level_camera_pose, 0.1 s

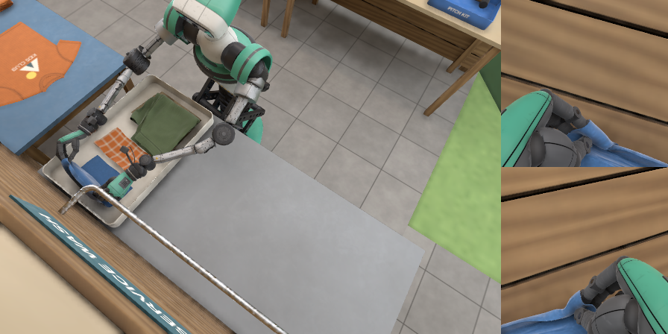R -689 1108 499, 0 43 -90, -89 -41 -19, 0, tips 15 45 122, 20 54 126, 5 51 124, -12 48 122, -28 50 109. L -543 1104 370, -90 42 -15, 4 41 91, 0, tips 15 -52 119, 23 -57 126, 3 -52 124, -13 -49 122, -28 -51 110. Base. Camera 1234, 5 91 41, 100 -6 0
R328777375500543410411459481000t500500500i500500500m500500500r500500500l500500500 L364776343410542485504541591000t500500500i500500500m500500500r500500500l500500500 B500500500

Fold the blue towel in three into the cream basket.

R328777375500543410411459480000t505531481i499478489m500493496 L365776342410542485504541591000t504476485i497523489m501508496
